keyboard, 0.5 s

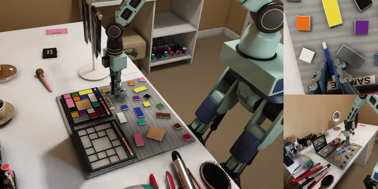R -77 700 945, 0 100 1, 52 1 -85, 14. Base. Camera 732, 3 61 79, 100 -5 0

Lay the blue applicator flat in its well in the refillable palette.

> r7 x6
